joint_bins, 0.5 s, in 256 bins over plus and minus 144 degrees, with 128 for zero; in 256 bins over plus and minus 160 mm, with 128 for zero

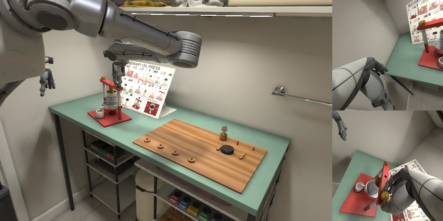R joints 56 49 -73 124 42 -57 44, 557 -48 1065, 0 0 -100, 66 75 0, 31, tips 15 27 134, 26 74 135, 6 74 135, -11 44 66. L joints -6 13 -36 144 -30 -114 55, 370 237 1032, 0 0 -100, -82 -57 0, 104, tips 9 10 133, 25 -112 135, 6 -113 135, -11 -113 131. Torso joints 903. Base. Camera -316 -718 1370, 84 38 -38, 43 -90 3

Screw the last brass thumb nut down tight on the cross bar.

140 130 121 121 163 142 83 71 128 128 128 128 128 128 129 127 128 128 128 131 128 128 128 128 128 128 128 255 128 128 128 128 128 128 128 128 128 128 128 128 127 128 128 128
